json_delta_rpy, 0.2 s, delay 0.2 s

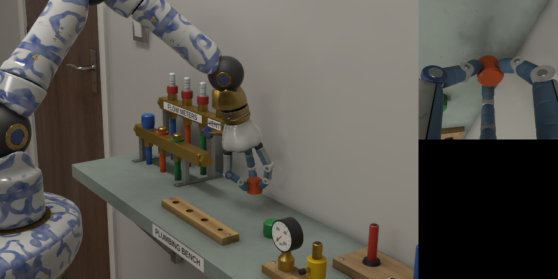R 479 -297 62, 22 -14 -96, 80 -53 26, 27, tips 0 -19 146, 19 11 146, -21 12 146. Base. Camera -685 -931 541, 81 52 -28, 54 -84 0

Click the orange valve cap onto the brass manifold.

{"arm": {"position": {"x": -0.8, "y": 35.0, "z": 27.2}, "rotation": {"roll": 0.0, "pitch": 0.1, "yaw": 1.1}, "grip": 0.09}}
